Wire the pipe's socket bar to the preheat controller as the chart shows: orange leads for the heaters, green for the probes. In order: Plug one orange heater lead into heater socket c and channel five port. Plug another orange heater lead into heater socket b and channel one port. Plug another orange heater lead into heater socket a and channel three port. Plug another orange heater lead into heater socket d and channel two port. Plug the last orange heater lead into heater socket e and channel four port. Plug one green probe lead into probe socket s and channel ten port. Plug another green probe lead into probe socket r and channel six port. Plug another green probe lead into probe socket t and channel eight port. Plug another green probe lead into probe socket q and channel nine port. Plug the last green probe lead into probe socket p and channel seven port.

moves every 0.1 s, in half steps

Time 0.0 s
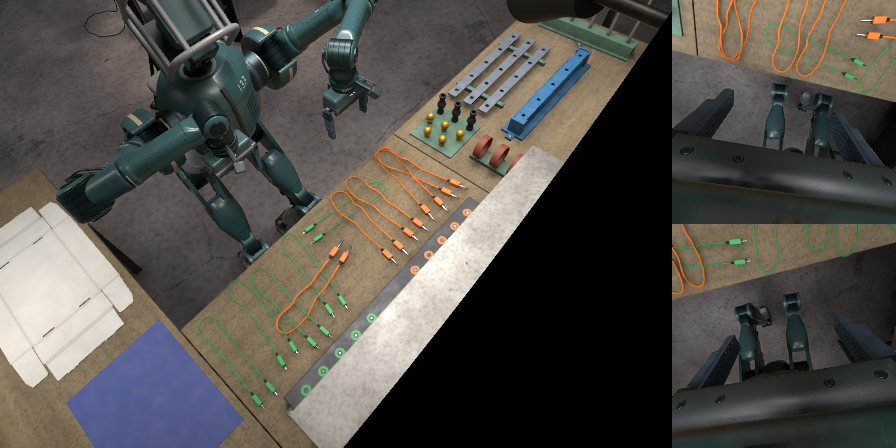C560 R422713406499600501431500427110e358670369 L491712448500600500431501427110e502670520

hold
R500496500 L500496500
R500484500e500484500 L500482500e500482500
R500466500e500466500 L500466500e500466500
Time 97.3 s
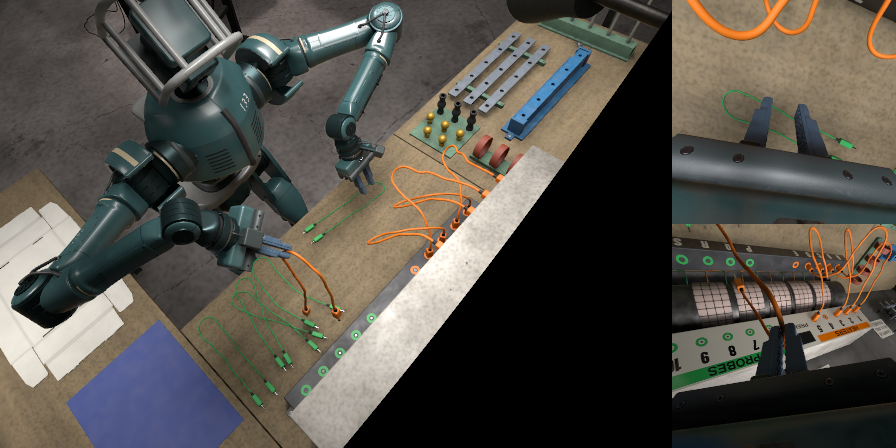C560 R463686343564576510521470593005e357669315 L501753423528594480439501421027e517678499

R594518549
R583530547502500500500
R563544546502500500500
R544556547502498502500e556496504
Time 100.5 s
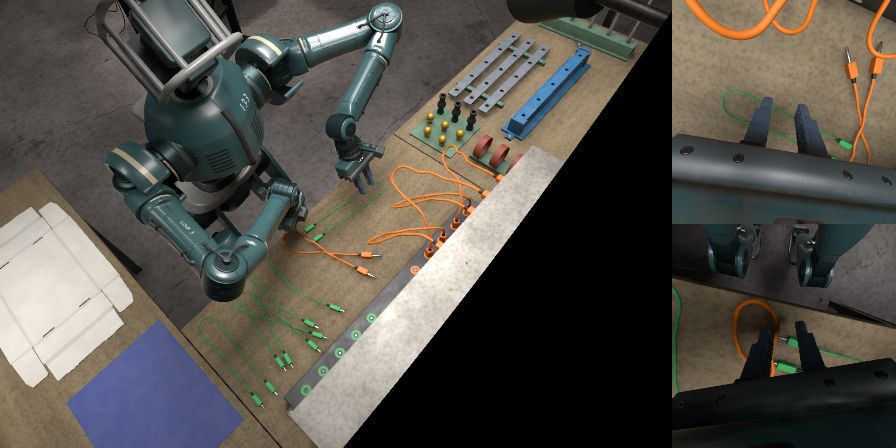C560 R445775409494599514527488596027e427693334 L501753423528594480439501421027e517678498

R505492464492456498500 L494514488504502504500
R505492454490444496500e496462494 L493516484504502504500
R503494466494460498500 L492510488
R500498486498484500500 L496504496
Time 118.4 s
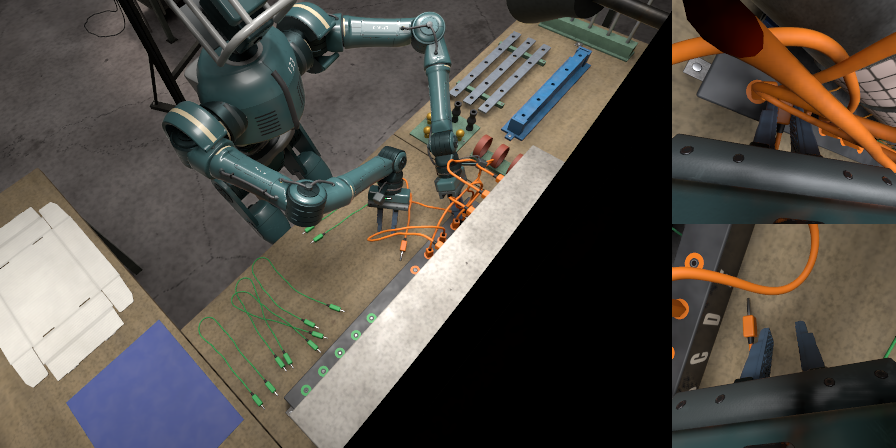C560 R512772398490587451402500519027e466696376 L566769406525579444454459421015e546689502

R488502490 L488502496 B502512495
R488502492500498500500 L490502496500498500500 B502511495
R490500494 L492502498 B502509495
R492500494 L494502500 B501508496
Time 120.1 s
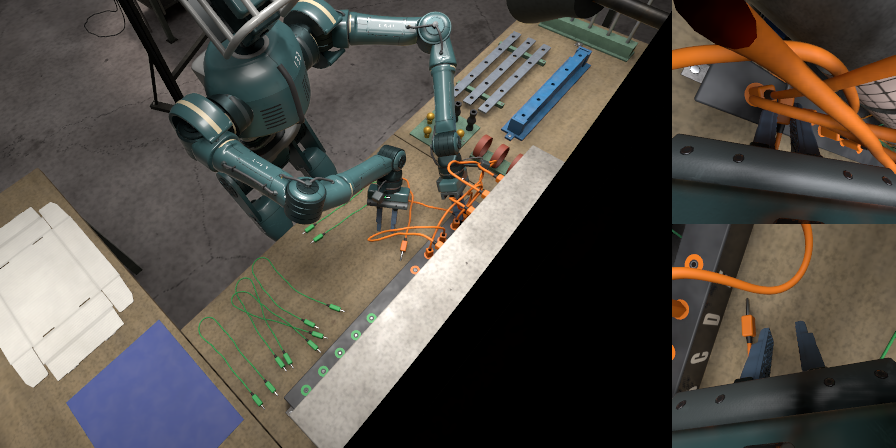C560 R512771399490587452402501522027e467696377 L568769405522580445454459421015e550689500

R502506496500498502500 L506508496500500502500 B500500500
hold
hold
hold
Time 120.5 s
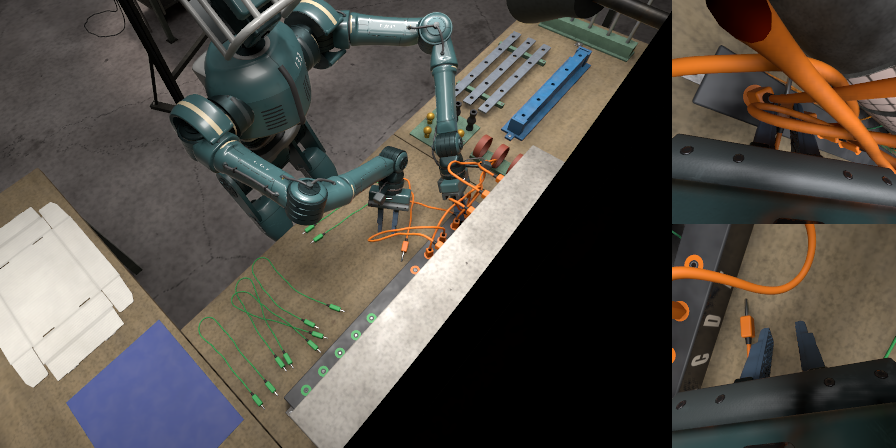C560 R512771398490587451402500521027e467696377 L568769405522581445455458421015e551689501

hold
L506506496
L504506498
L502504498
L500504500
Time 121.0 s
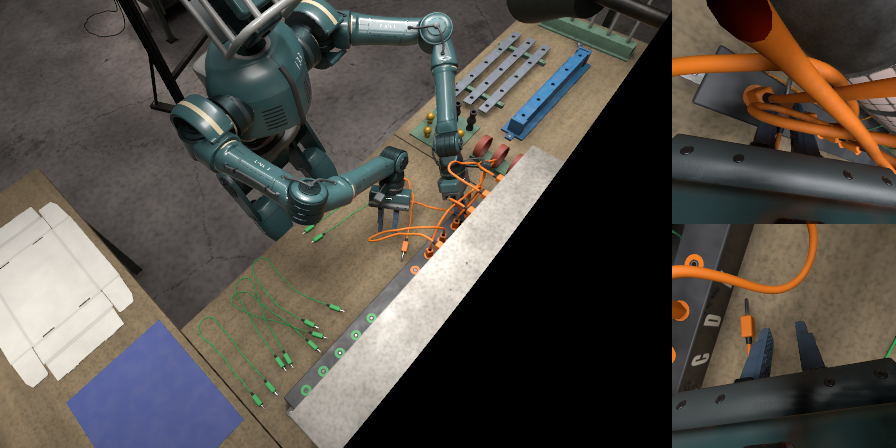C560 R512772398489587452402500521027e467696377 L568769405522580445455458421015e551689501

L500502500
R500500502 L498502502
R492498506502492500500 L488500512
R480496511502482500500 L471500525
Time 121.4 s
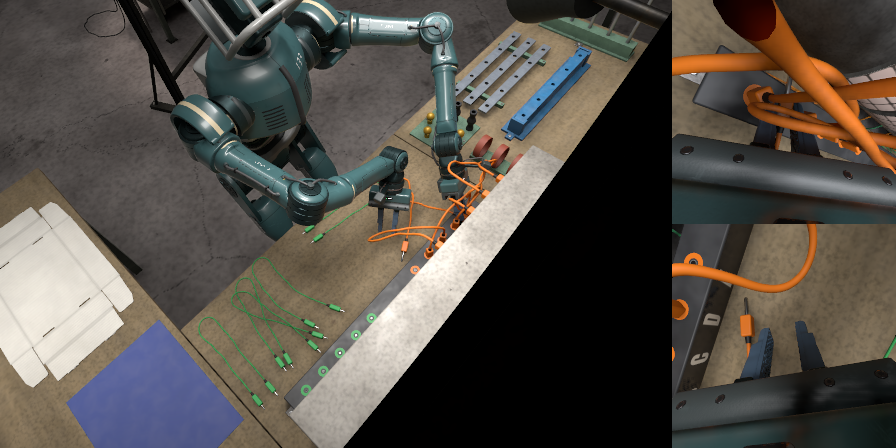C560 R512772399490587452402500519027e467696376 L567769405522580444454458422015e551689502

R460490515502470498500 L448498546502500500500
R441488516502460498500 L432498558
R428488506502454500500 L426498564502502498500
R422488495502452502500 L422504567506502496500
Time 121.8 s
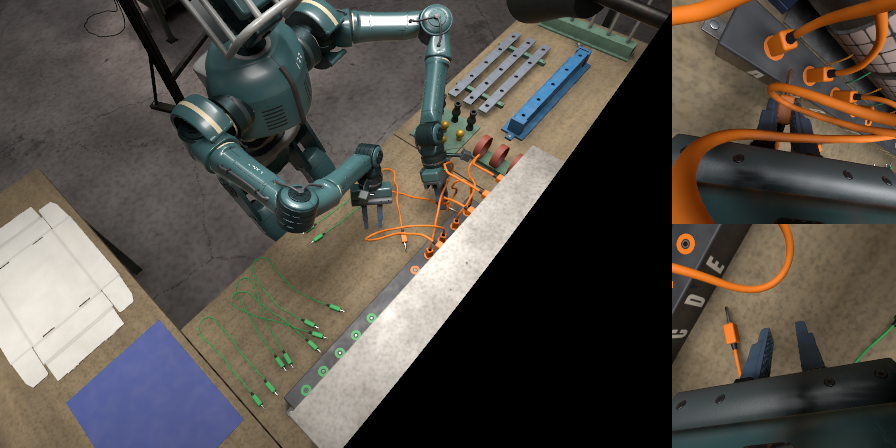C560 R501769401504588452400501493027e461691369 L554769416522581445454459421015e551690512

R421488481500454500500 L418508563510504490500e499508530
R423490473498460500500 L416514551515508484500e500506500
R425492464498464500500 L411518525521518479500
R427494458498468502500 L410520495525526475500
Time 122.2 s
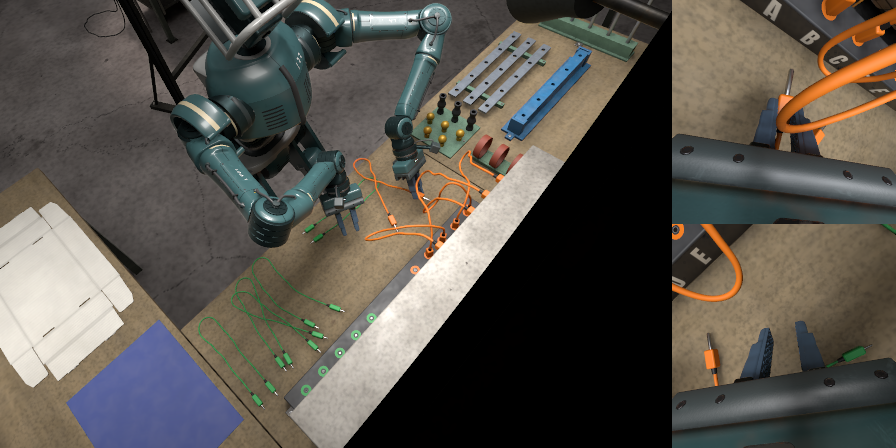C560 R485767396519587455407501463027e449685358 L537771426528583452445473421015e551692513

R432494450498474500500 L417520459527532475500
R438496446498480500500 L432520438525534477500
R448496450500488500500 L458520429519530481500
R459498457500492500500e417496471 L482520429512524486500
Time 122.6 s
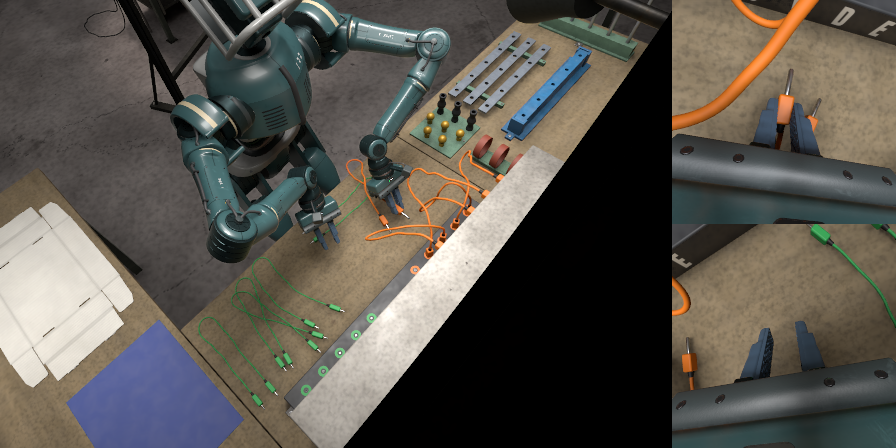C560 R472766385526587458414501449027e431681348 L523775415532586460426497433015e547693488

R473500467e435506480 L504518446506516492500
R481500477e452514488 L511514466
Re478508495 L510508486
R498500496
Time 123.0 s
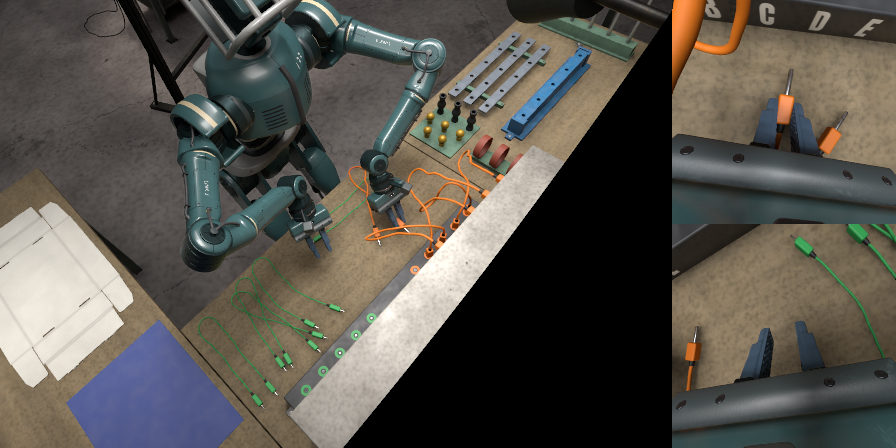C560 R468766380527587459415501448027e420682345 L524778407532586460421501438015e545693481

hold
hold
L504510498500504498500
L506520494500510498500
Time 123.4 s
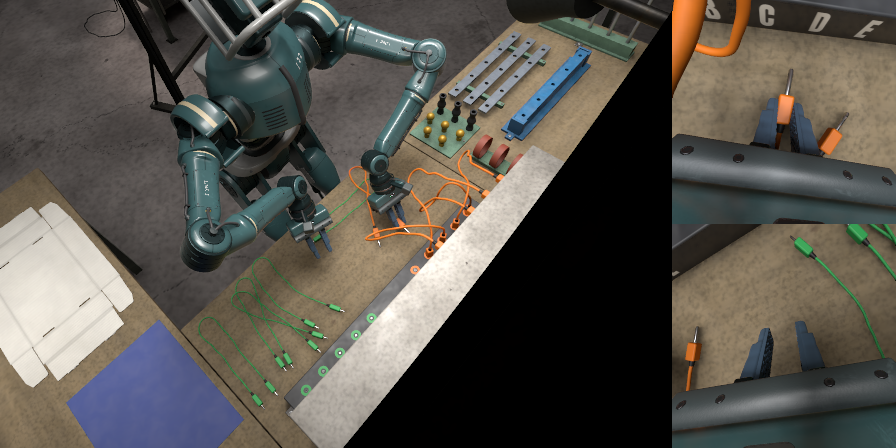C560 R468766380527587458415501448027e420682345 L525778407532586460421501438015e545694481

L506524494500510500500
L504518494500508500512
L502510498
hold
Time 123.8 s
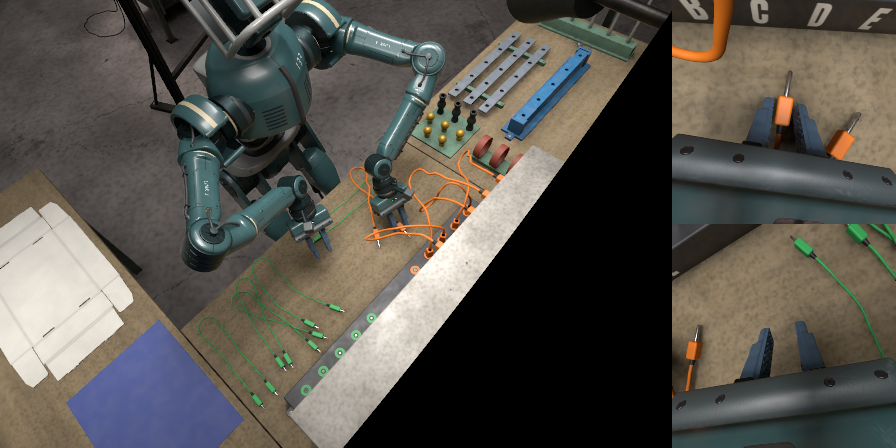C560 R468766380527587458415501448027e420682345 L526783406530586458417502444027e545696481

hold
L500498500
L494486502
L484470507500502500500
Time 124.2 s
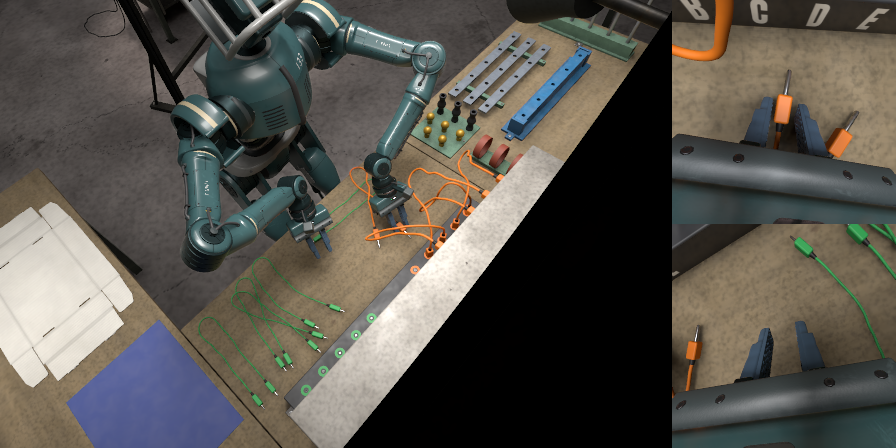C560 R468766380527587458415501448027e420682345 L525781406530586458417502444027e545695481

L456458515500512500500
L429454520502526502500
L420466513504540502500
L428482506502548502500e496470492
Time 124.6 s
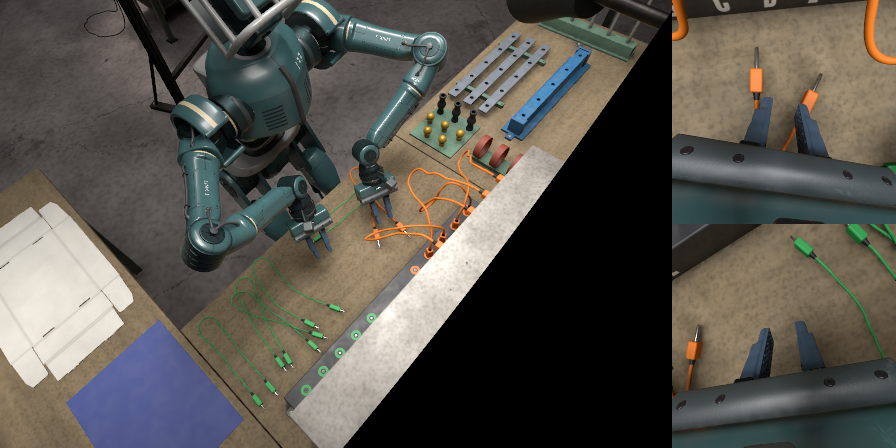C560 R468766380527587458415501448027e420682345 L511773409520587454407502462027e545689482

L448494500502542500500
L470496497500528500500
L486500498500514500500
hold
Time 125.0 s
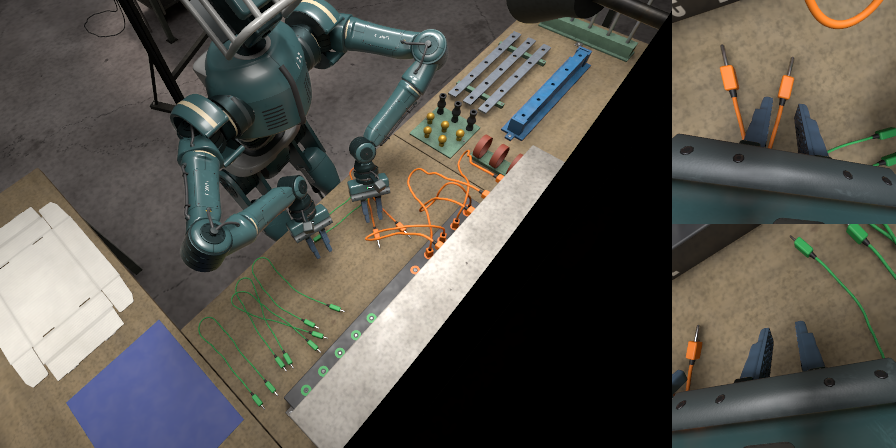C560 R468766380527587458415501448027e420682345 L505773409512587452402502480027e545686480

hold
hold
L504508488500500502500
L507518476500502502500
R500500500 L505530468500504500500
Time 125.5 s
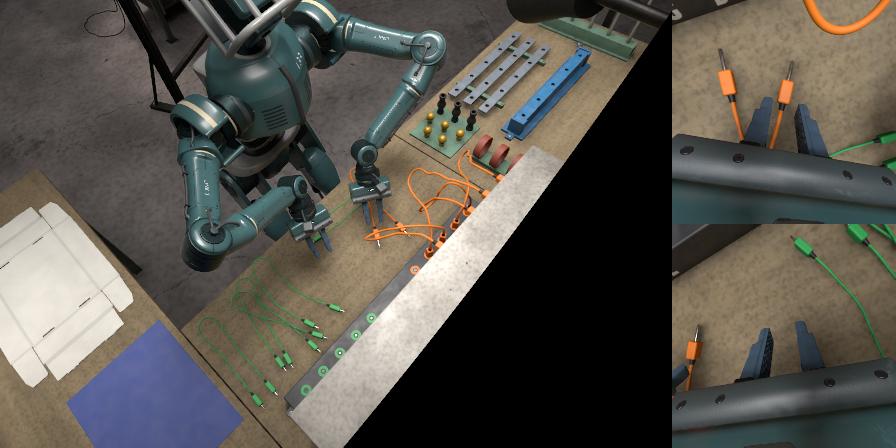C560 R468766380527587458415501448027e420682345 L506774406511587452402501480027e544687479

L505536468500504500500
L505538476
L504532488
L500524494
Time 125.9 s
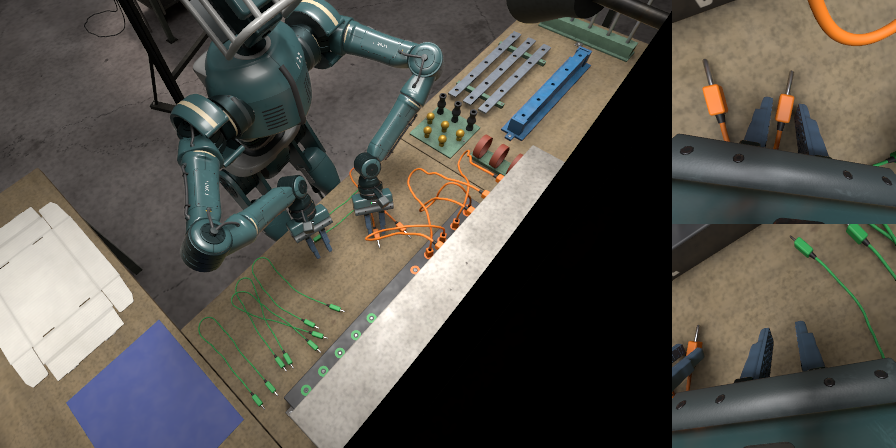C560 R468766380527587458415501448027e420682345 L507781401510587451402501482027e542692475

L500516496498500500473
hold
hold
hold
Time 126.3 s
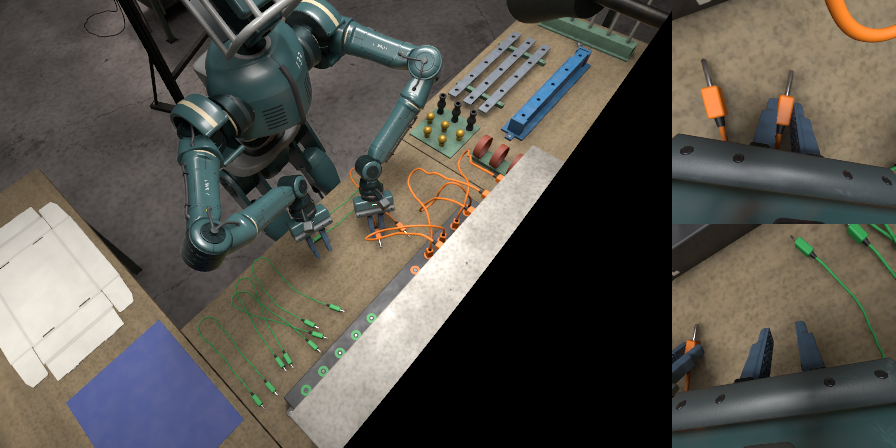C560 R468766380527587458415501448027e420682345 L508783401510586451402502482015e542693475

R502500502 L494500500
R514502512 L496486500
R529502529500498500500 L504470502500498502500
R550504552 L540456515498486508500
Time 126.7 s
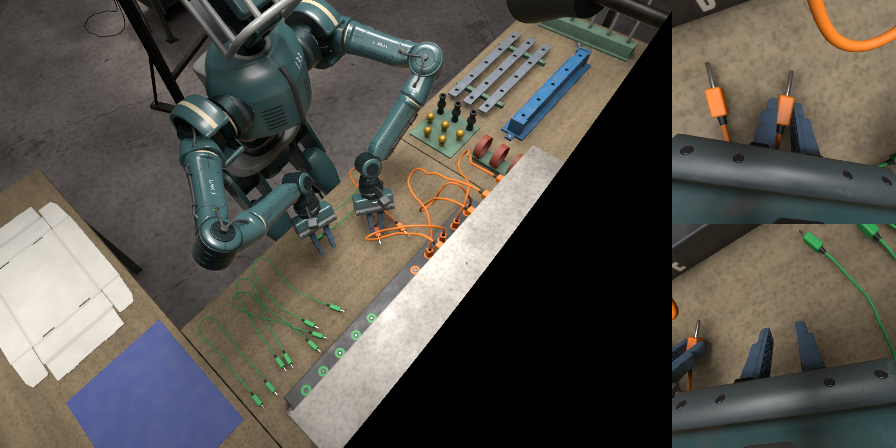C560 R472766384527587459415501447027e425683346 L508779401510587451402500481015e542691476

R570508572500496500500 L569454534493474516500
R585510585500496500500 L592464555487462522500
R591510593500494500500 L598478571485456526500
R591508593500494500500 L597488581485454528500
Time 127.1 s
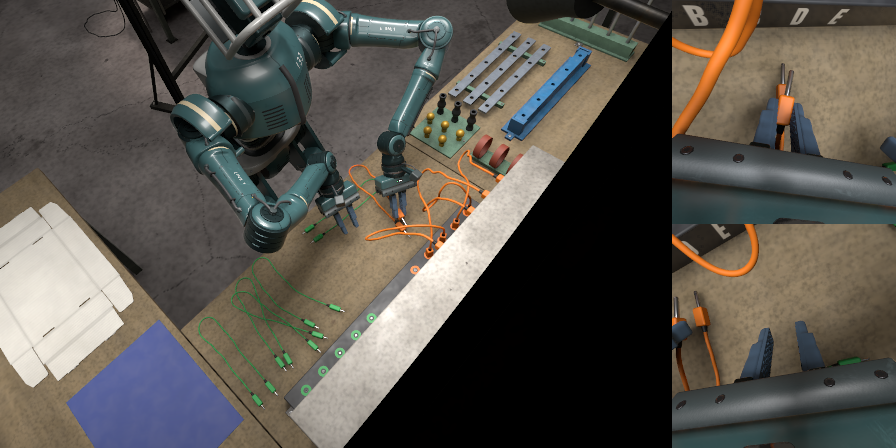C560 R489768402528587459417501445027e448688357 L527773414510584446412482455015e550689497

R593510593500494500500 L595492583483454529500e511510642
R591510591 L580496575485460526500e500504620
R589512587500496500500 L568498564489466524500
R576510573500494498500 L547498546491476516500
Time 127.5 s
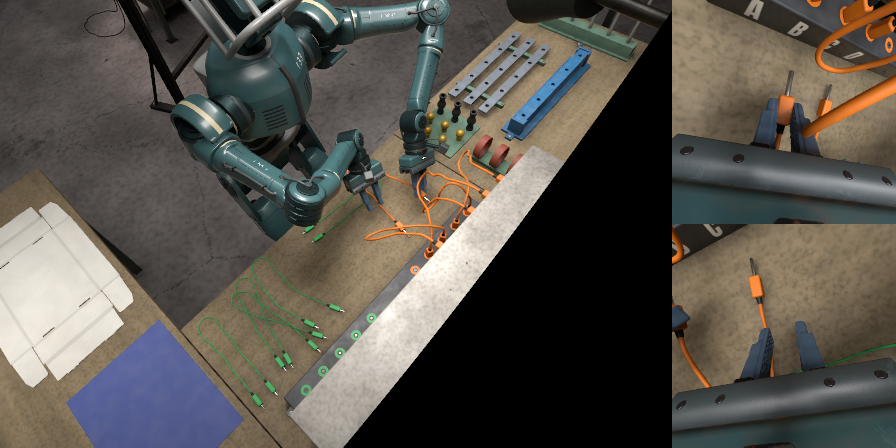C560 R508770421528587460418500442027e466694375 L542772429511580441432462437015e550690523

R562510558 L533498531494484510500
R543508537 L516500515498494506500
R529506521 L506500504500498502500
R514504506
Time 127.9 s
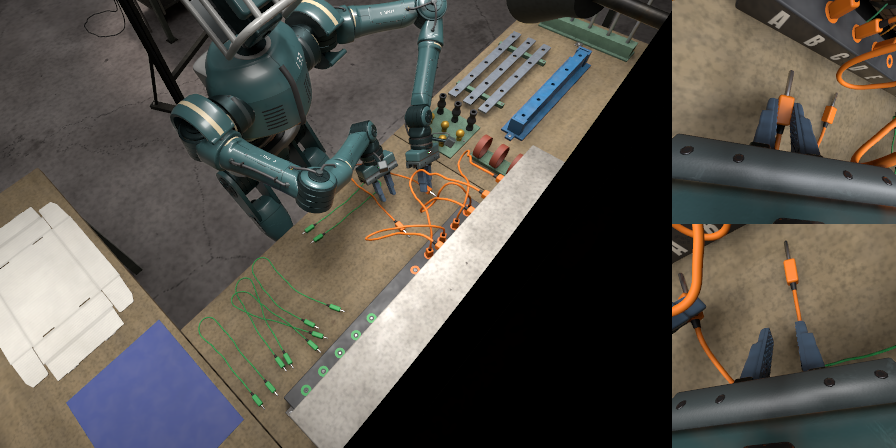C560 R516772428530587460419501441027e472696385 L545772432511579440437459434015e549690529

hold
R500500500500498500500
hold
hold
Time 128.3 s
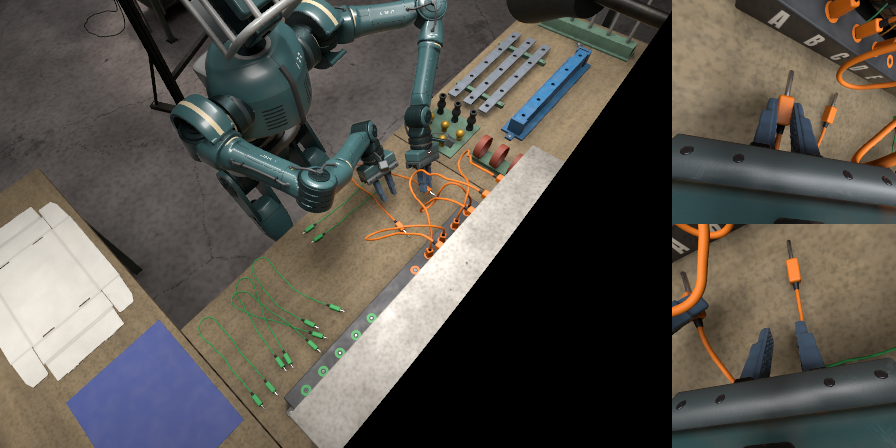C560 R516772428530587461420501441027e472696385 L545772432511579440437459434015e549691529

R502500486500502500500
R505500470
R508500450500506500500
R510500442500506500500
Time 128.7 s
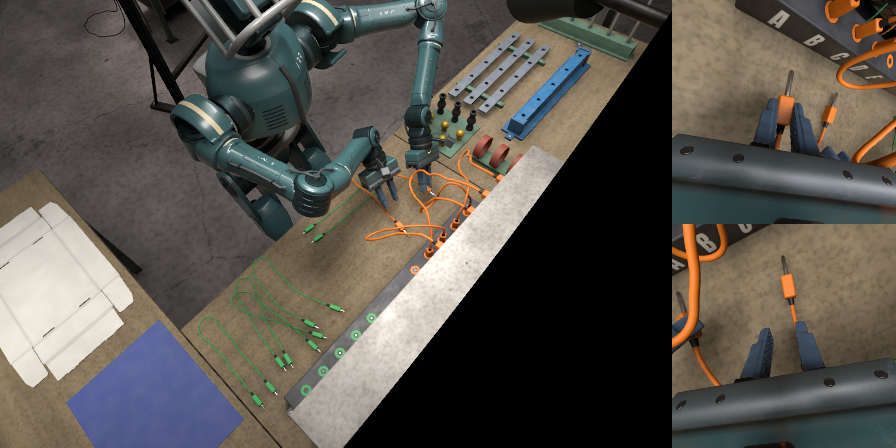C560 R517772421529587460418501443027e470696382 L545772432511579440437459434015e549691529

R508500450500506500500
R505500466
R503500484
hold
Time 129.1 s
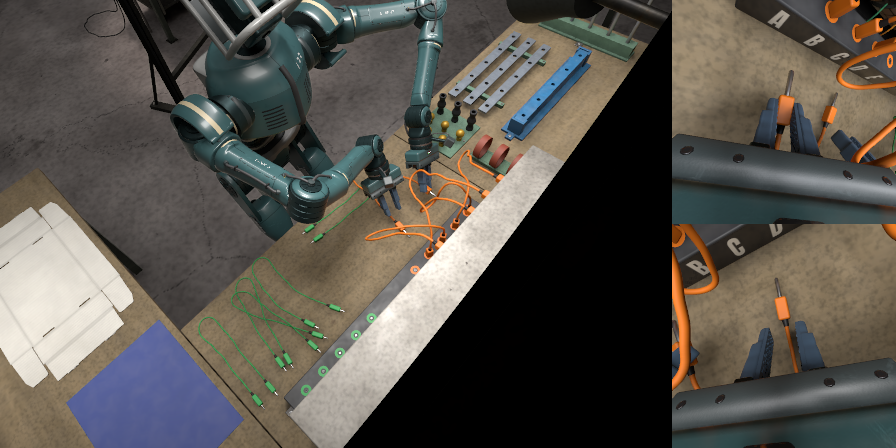C560 R518772415528587459417501444027e468694377 L545772432511579440437459434015e549691529

R500500500
hold
R500502498
R506510488
R515520478
R519530471
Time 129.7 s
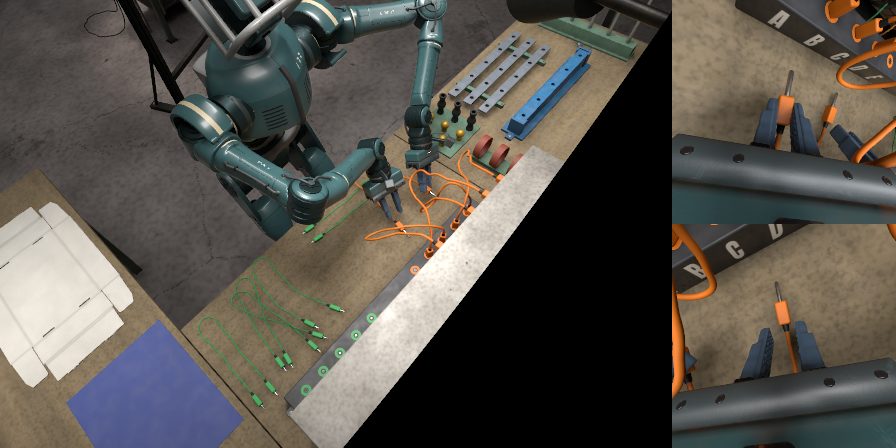C560 R520774413528587459417501444027e467695377 L545772432511579440437459434015e549691529

R521536469500498500500
R517538475
R508536486
R504526494
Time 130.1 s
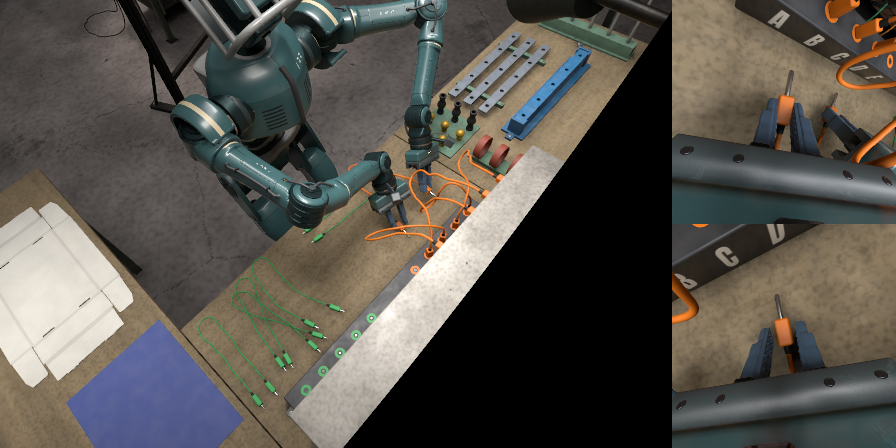C560 R523782408528587459417501444027e467699377 L545772432511579440437459434015e549691529

R502516498500500500473
R500508500
hold
R504504502
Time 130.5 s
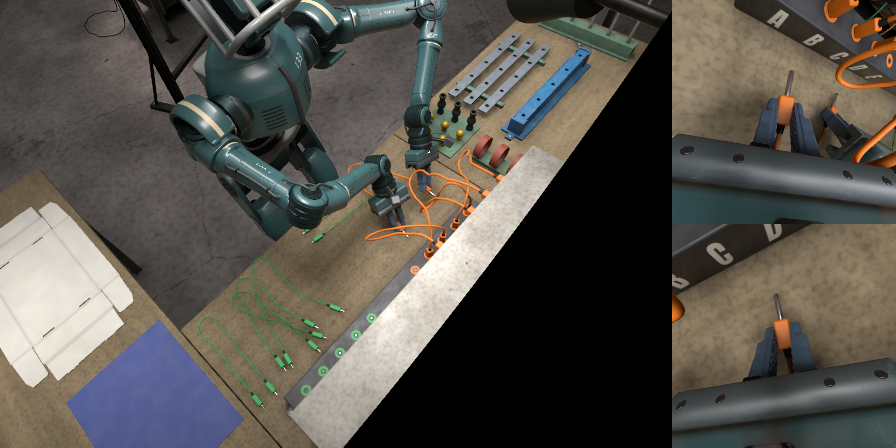C560 R523783407528587459417500444015e466700377 L545772432512579440437459434015e549691529

R504502502 L500500502
R502492504 L486496510502500502500
R498480506502500498500 L469492519504500502500
R484462505506502496500 L443480534512502508500
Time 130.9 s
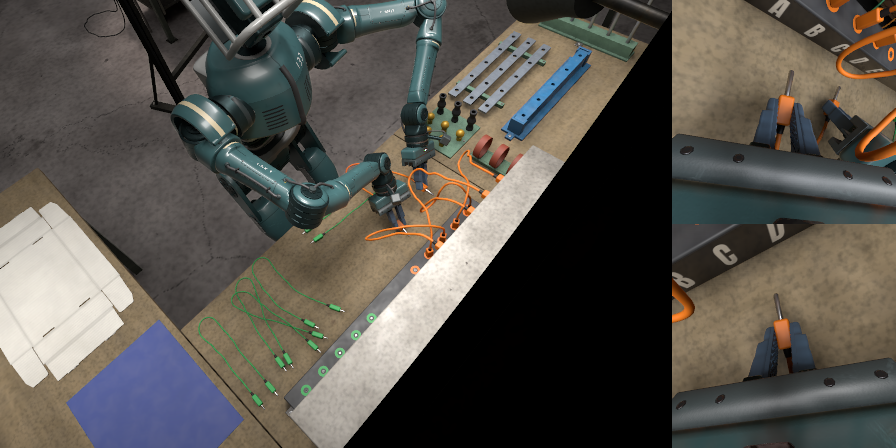C560 R523781408529587460417501444015e466699376 L541771434510580441437460433015e549690530

R470450507514504494500 L420468545524502515500
R460450501532508487500 L412450553537502523500
R454456493551514482500 L408434555547502530500e501442484
R456460485561518478500 L412418549551504534500
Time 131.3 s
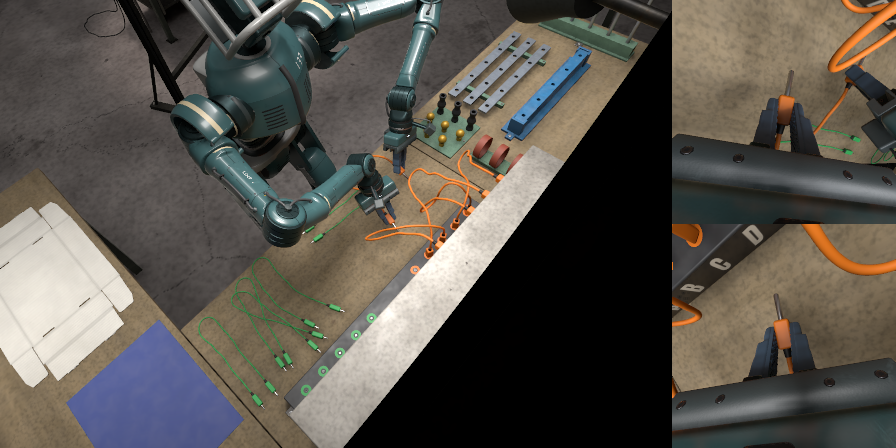C560 R514771407535592481415523453015e455695363 L523759445495593464443468424015e549681531

R463462483563520480500 L419402539549504536500
R469466479563522482500 L431390522537502531500
R475468477563524484500 L444384506523498523500
R479470475562526486500 L460382485508496514500e489446484
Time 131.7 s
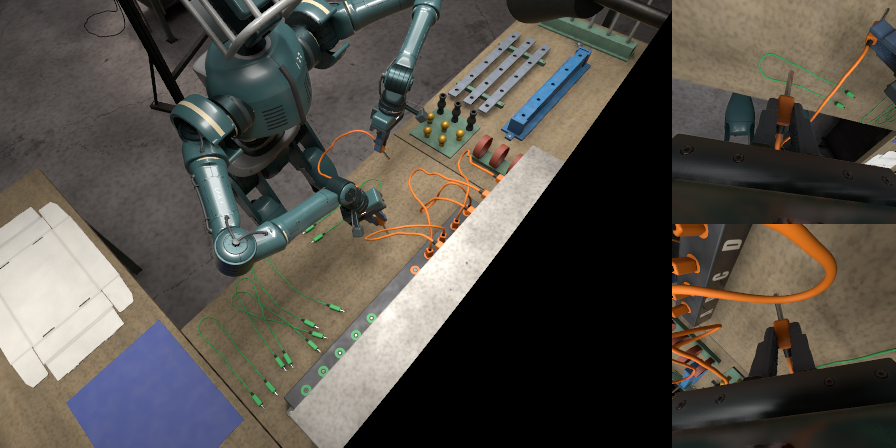C560 R508764403546587515414548485015e430697348 L510737448477596485449475418015e548670526

R483472473562530490500 L473380465496496508500
R487474470560532492500 L492386444488496498500
R493478468558536494500 L506398426482496491500
R499482466556540498500 L525414409479496483500
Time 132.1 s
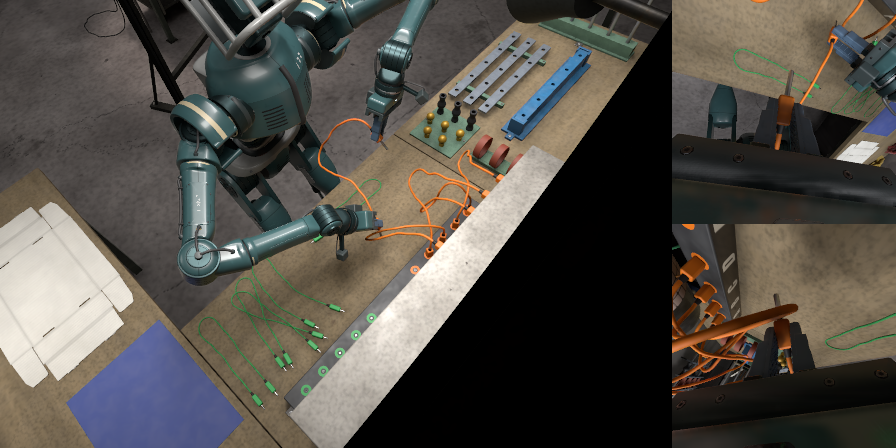C560 R506758396557573538418550528015e410700345 L509714436480595475450469419015e546660521

R505486464554544500500 L537432397477498479500e488460446
R513490464550546502500 L550450390479502475500e486464434
R519494463548548504500 L556466386481504471500e484472425
R525498461546550503500 L560482386485502469500e483482419
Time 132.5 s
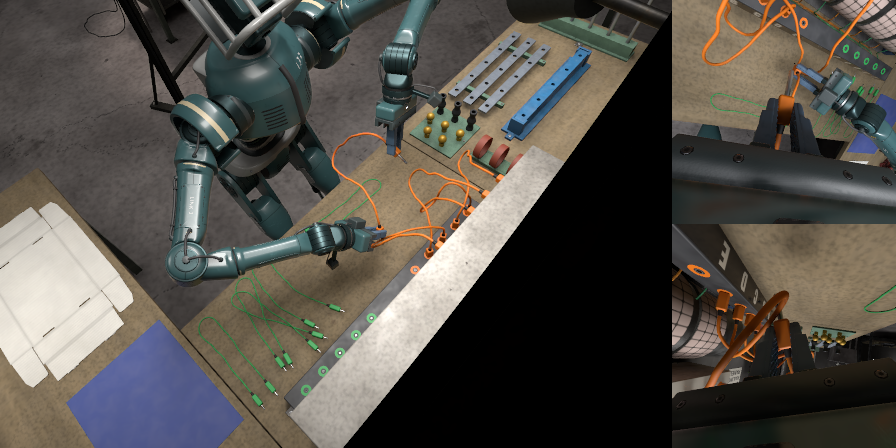C560 R509757389569560540434530568015e402703345 L520705413498593463443468424015e543653507

R531502457544552503500 L564492384487502468500e481488415
R544506451542552503500 L566504386491504466500e477496411
R556506446542548501500 L570518388493504464500e475504407
R562506444532536499500 L567536396497504464500e471512407
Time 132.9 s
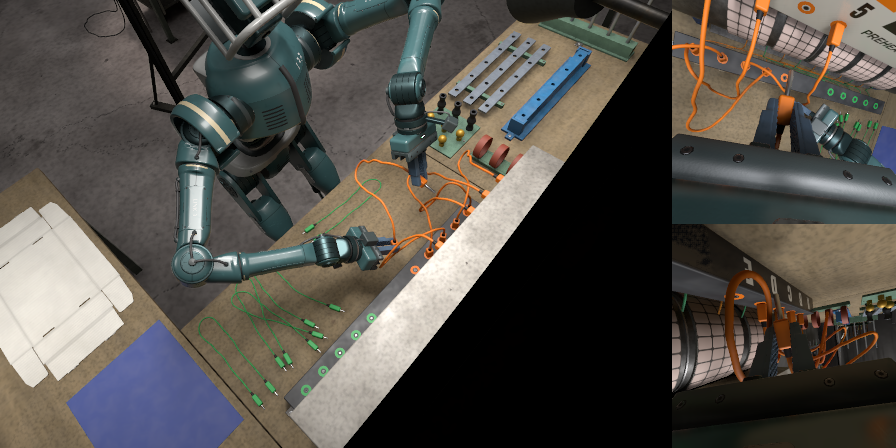C560 R519758378580551531462504592015e404706346 L534706390519589458435479427015e538651489

R560504446518522499500 L563548406501504464500e469520409
R552502452508510500500 L552556428505502466500
R541500461 L540558447507502472500
R529500473 L527550469507502480500
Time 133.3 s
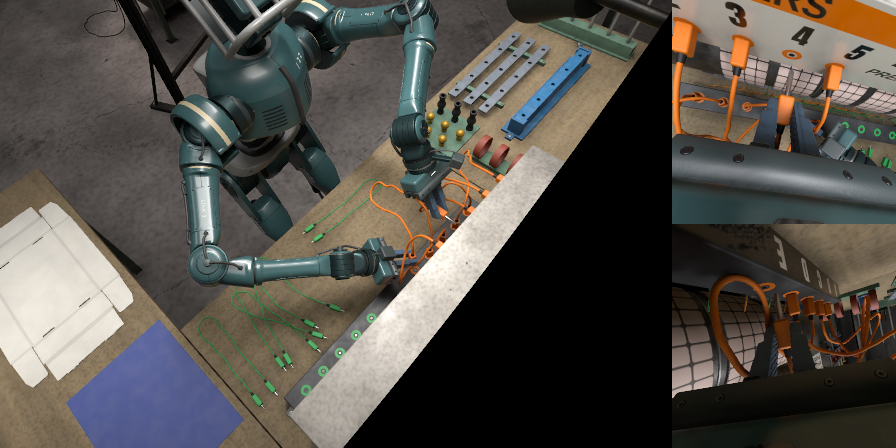C560 R529758370582549528468499595015e411710347 L544716376536585461431497428015e533656472

R521500483 L517540485506500486500
R510500490 L508520494
hold
hold
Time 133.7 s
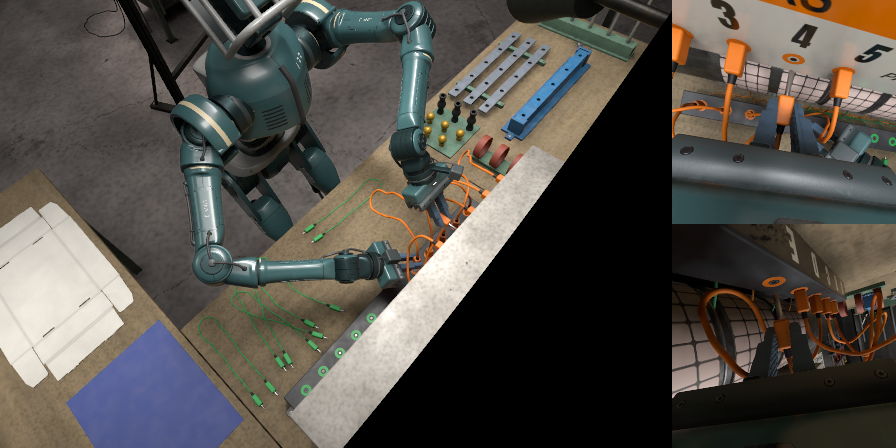C560 R531758368582549528468499595015e413712348 L545720375540584463431501428015e531659468

hold
hold
R498502500 L500500500
R498508500500500502500 L506500494498500498500
R500516500498500502500 L512500490
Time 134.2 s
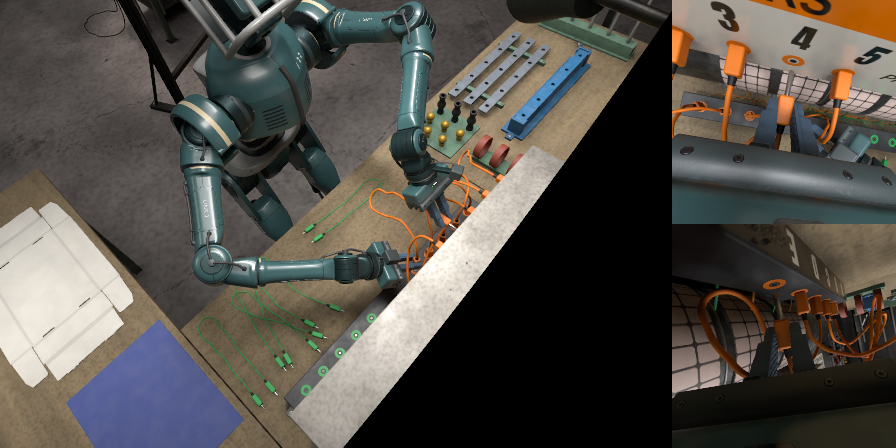C560 R531759368582550528468499595015e413712348 L546720374541583463431501428015e531659468

R500518500498500502500 L512500488498500498500
R500516500 L510500490
R500514500 L508500490
R500512500 L508500490
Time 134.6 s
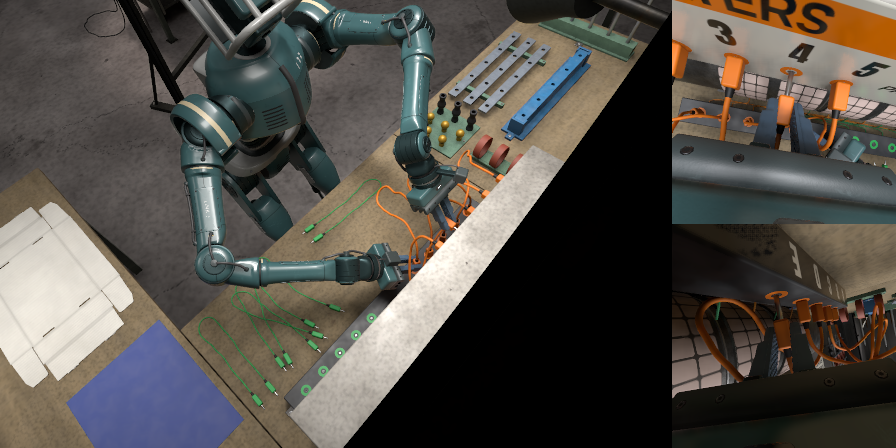C560 R531762368582550528468500595015e414713348 L548720372541583462431501428015e530660466

R500512500 L506500494
hold
R500500498
hold
hold
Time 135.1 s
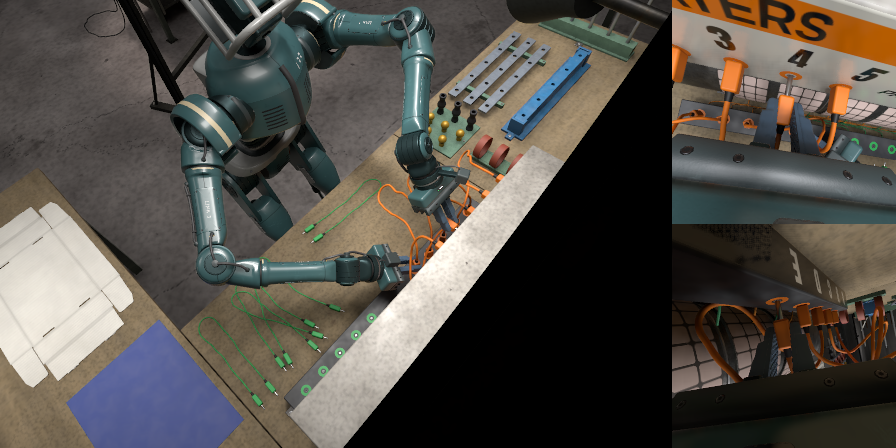C560 R531763368582551528468500595015e414714349 L549720372541583462431501428015e530661466

R500504498 L504500496
R500510498 L508500492
R500524498500500502500 L517500483
R500538498 L525500475
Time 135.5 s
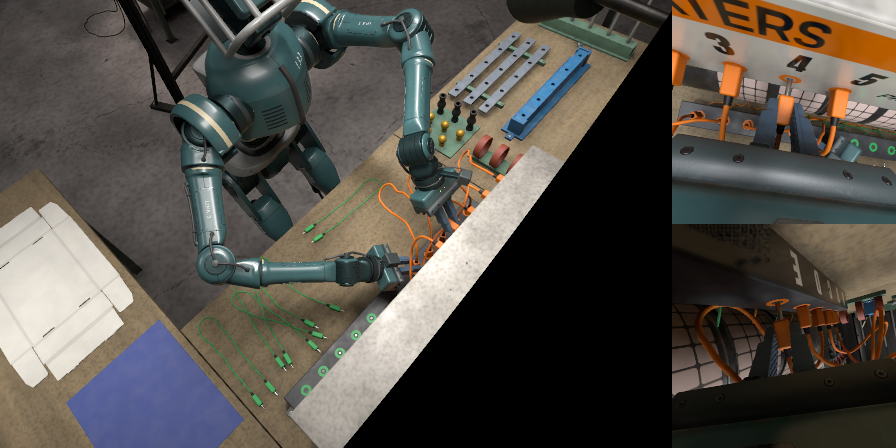C560 R531764368582550528468500595015e414715349 L550720371541583462431501428015e530662465

R500552498498500506500 L535500465496500496500
R500562498498500510500 L537502463
R500568498498500512500 L537502465492502494500
R498578498 L535502467
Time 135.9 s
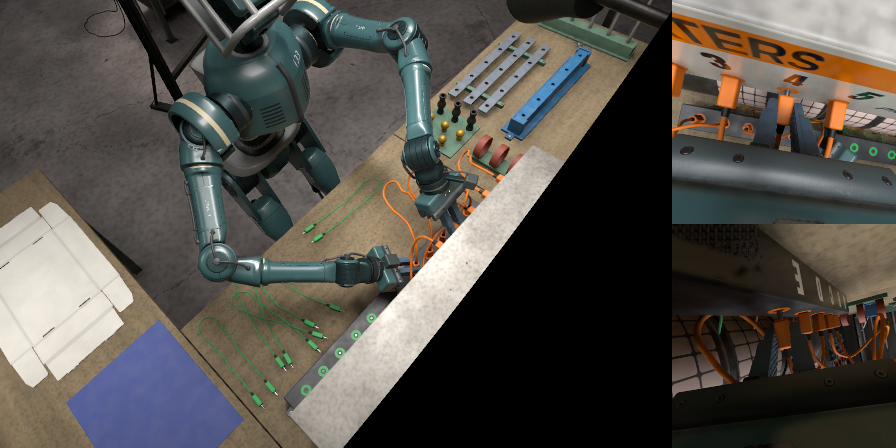C560 R531766368582550527469500595015e415717350 L552720368541584464432502427015e528665461

R498578498498500512500
hold
hold
R500560498 L525500477
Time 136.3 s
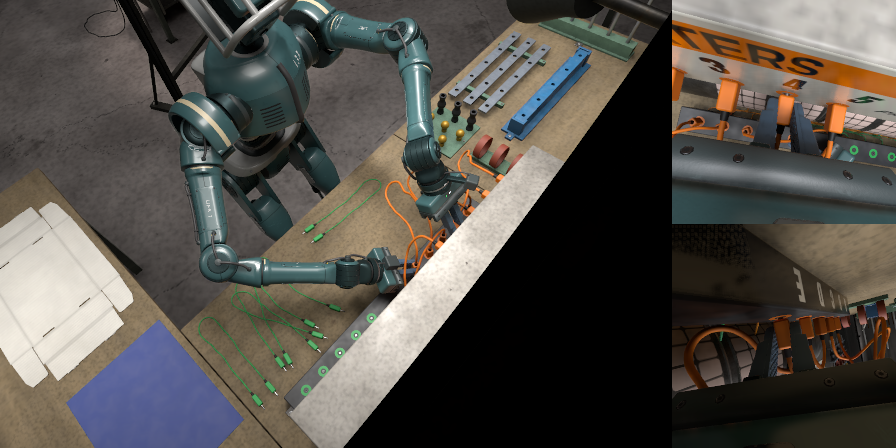C560 R531768368582550527469500595015e415719351 L553720368542583463432502427015e528665461

R500534498498498508500 L514500486494502498500
R500508498500498504500 L504502496496502500500
R500502498 L500502500
hold
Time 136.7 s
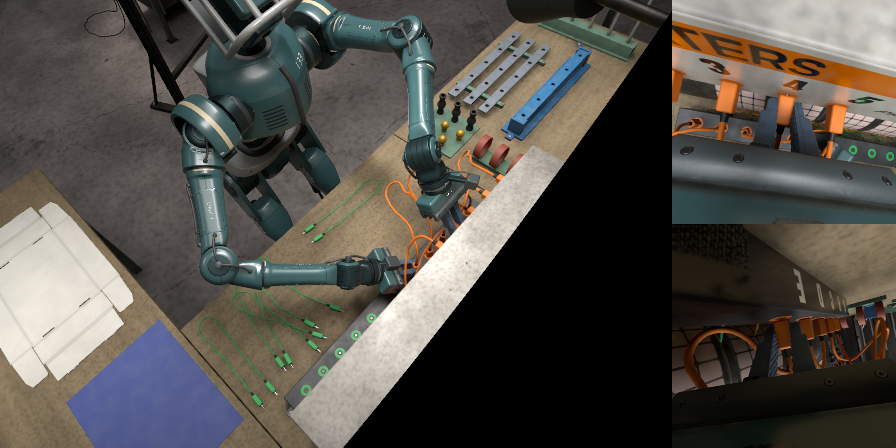C560 R531768368581551528468499595015e414718350 L553720368541583462431501428015e529664463

hold
R500520498498502504500 L508500490498500498500
R500538498496502506500 L517500483498500496500
R500554498496500508500 L523500477496500496500
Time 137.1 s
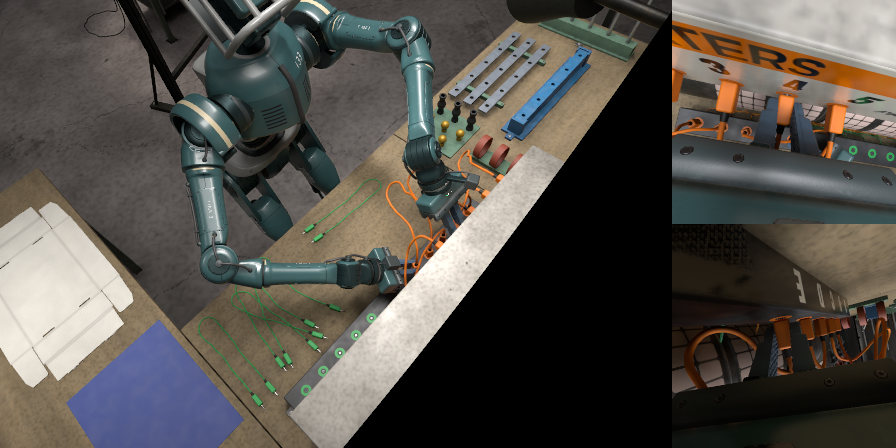C560 R531768368582551527469499595015e415718350 L553720368541583463431502427015e529665462

R498566498496498512500 L529500471
R498570498 L529500471
hold
hold
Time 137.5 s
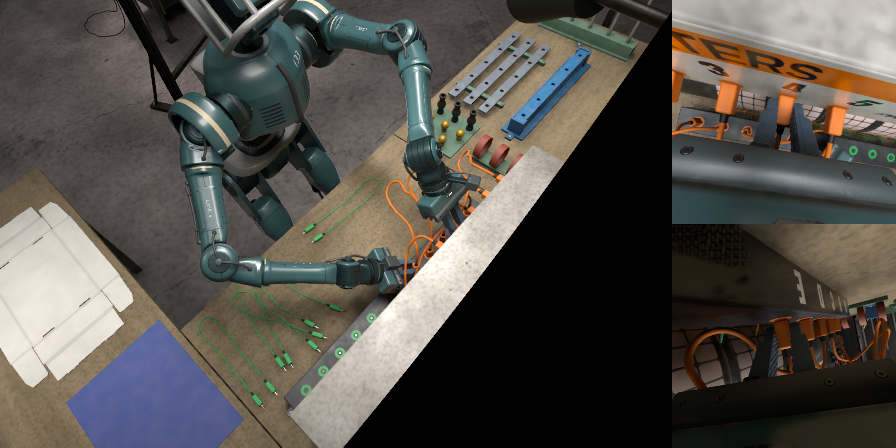C560 R531769368582551527469500595015e415719351 L553720367541584464432502427015e528666460

hold
hold
R500532498498500508500e506488496 L512502488494502496500
R500504498500500504500e498478490 L500502500496502498500
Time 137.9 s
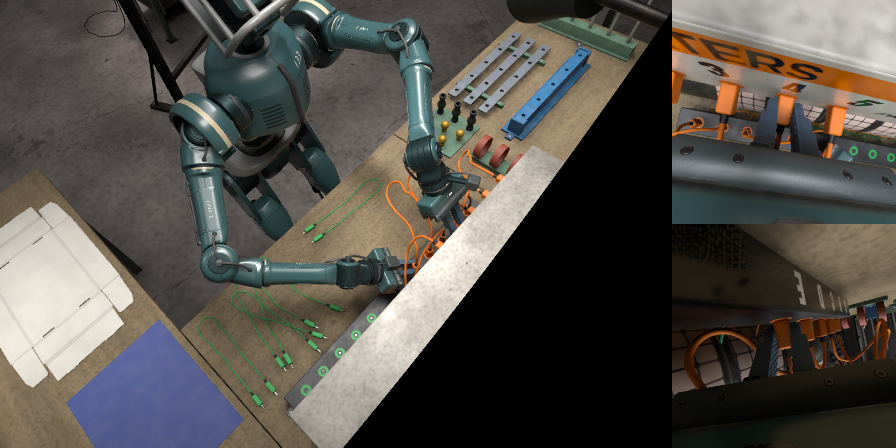C560 R531769368582551527469500595015e415719351 L553720367541583463431502427015e528665461

R500498498 L498502502
R500496498498500502500
hold
hold
R500516498498500502500 L506500494
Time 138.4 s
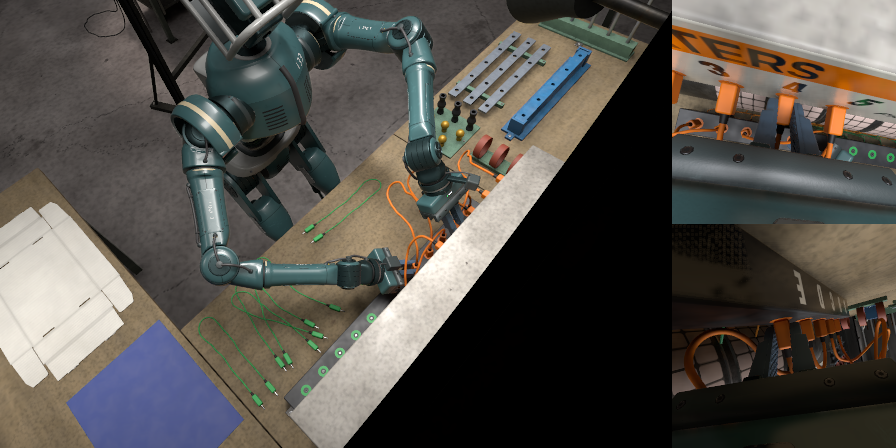C560 R531769368581551528468499595015e415717350 L553720368541583462431501427015e529664462

R500528498496500504500 L512500488498500498500
R498520498 L508500492
R498510498498500502512 L502502498498500498512
R498508498
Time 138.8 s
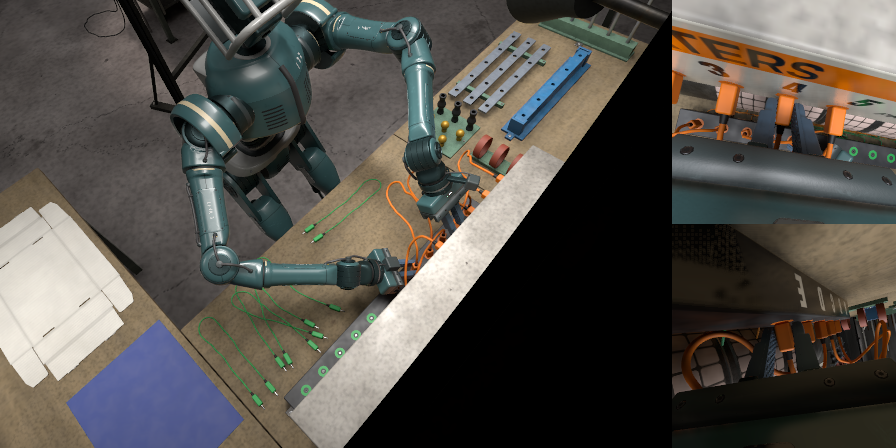C560 R531770368581551527469499595026e415717350 L553720367542583463431502427023e529664462

R500502500
R500498502 L500498500
R498498502 L498496502
R488490498498500500500 L490488512500500502500
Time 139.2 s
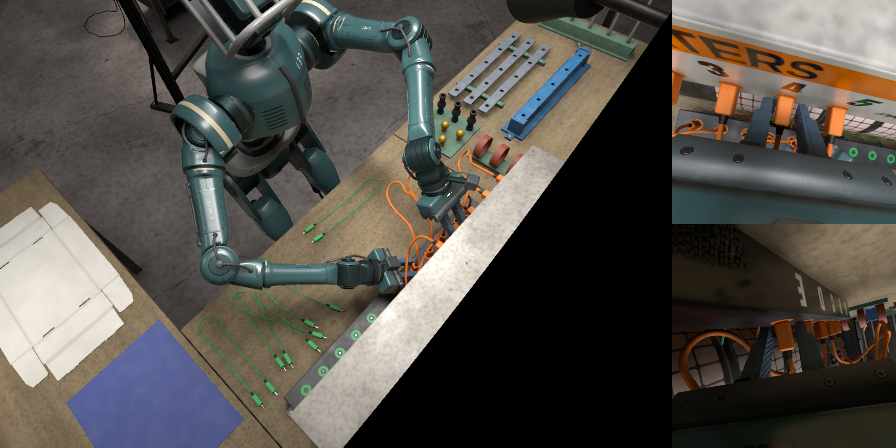C560 R531769368581552527468500595027e415717350 L553720367542582462431502427027e529664462

R474478497494498502500 L477474523
R450466502478494509500 L457462545502500506500
R428462512461488517500 L438458564504500512500
R417462521447480522500 L425462582505500518500e518448565
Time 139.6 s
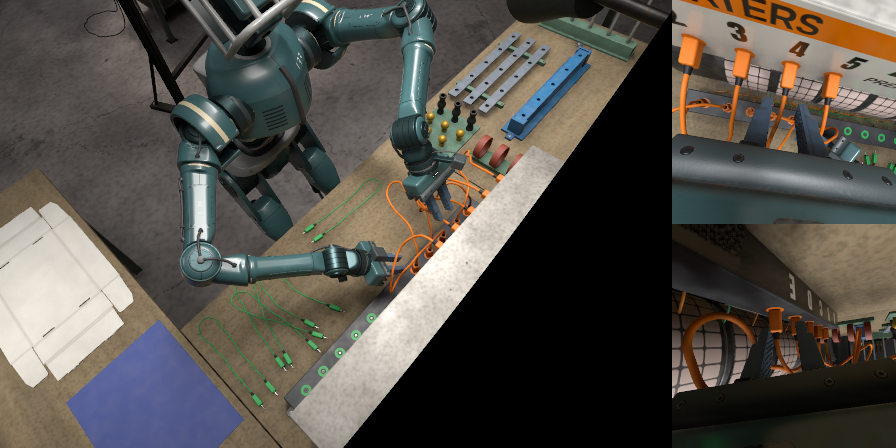C560 R519762369575562521462516591027e409704345 L543712378537585463431498427027e531656470

R417468529437472528500 L417472591505500522500e518452571
R423472532433466530500 L411480597507498526500
R429476532433462530500 L409488601509498528500
R433480534435456532500 L409492603511498532500
